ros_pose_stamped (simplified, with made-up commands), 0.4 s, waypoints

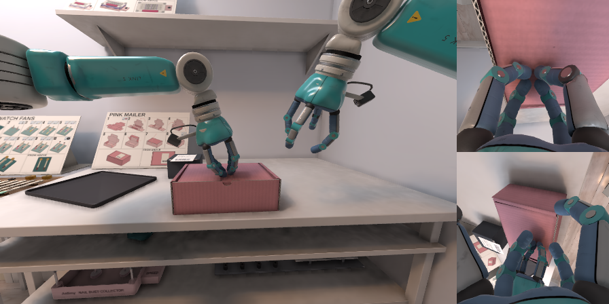R 525 -84 966, 36 28 -89, -82 54 -16, 121, tips 0 -95 109, 40 0 123, 0 39 123, -9 0 121. L 519 74 889, 18 -27 -95, 49 86 -15, 10, tips 0 12 123, 11 0 123, 0 -12 123, -12 0 123. Base. Head 9 10. Camera 170 14 993, 97 15 -17, 15 -99 0
right_pose: {position: {x: 0.5245, y: -0.0842, z: 0.9664}, orientation: {x: -0.476, y: 0.848, z: 0.036, w: 0.230}}
right_gripper: {position: 0.1212}
right_thumb: {thumb_x: 0.0000, thumb_y: -0.0952, thumb_z: 0.1088}
right_index: {index_x: 0.0399, index_y: 0.0000, index_z: 0.1231}
right_middle: {middle_x: 0.0000, middle_y: 0.0394, middle_z: 0.1232}
right_ring: {ring_x: -0.0092, ring_y: 0.0000, ring_z: 0.1208}
left_pose: {position: {x: 0.5191, y: 0.0738, z: 0.8889}, orientation: {x: 0.243, y: 0.956, z: -0.109, w: 0.119}}
left_gripper: {position: 0.0099}
left_thumb: {thumb_x: 0.0000, thumb_y: 0.0117, thumb_z: 0.1226}
left_index: {index_x: 0.0113, index_y: 0.0000, index_z: 0.1225}
left_middle: {middle_x: 0.0000, middle_y: -0.0116, middle_z: 0.1230}
left_ring: {ring_x: -0.0116, ring_y: 0.0000, ring_z: 0.1232}
base: {forward: 0.0000, left: 0.0000, turn_left: 0.000}
head: {pan: 0.154, tilt: 0.167}

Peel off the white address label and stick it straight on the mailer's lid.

right_pose: {position: {x: 0.5246, y: -0.0841, z: 0.9663}, orientation: {x: -0.476, y: 0.848, z: 0.036, w: 0.230}}
right_gripper: {position: 0.0760}
right_thumb: {thumb_x: 0.0000, thumb_y: -0.0594, thumb_z: 0.1233}
right_index: {index_x: 0.0275, index_y: 0.0000, index_z: 0.1231}
right_middle: {middle_x: 0.0000, middle_y: 0.0272, middle_z: 0.1232}
right_ring: {ring_x: -0.0122, ring_y: 0.0000, ring_z: 0.1228}
left_pose: {position: {x: 0.5260, y: 0.0766, z: 0.9078}, orientation: {x: 0.284, y: 0.943, z: -0.102, w: 0.142}}
left_gripper: {position: 0.0438}
left_thumb: {thumb_x: 0.0000, thumb_y: 0.0338, thumb_z: 0.1230}
left_index: {index_x: 0.0354, index_y: 0.0000, index_z: 0.1229}
left_middle: {middle_x: 0.0000, middle_y: -0.0278, middle_z: 0.1230}
left_ring: {ring_x: -0.0280, ring_y: 0.0000, ring_z: 0.1232}
base: {forward: -0.0002, left: 0.0000, turn_left: 0.000}
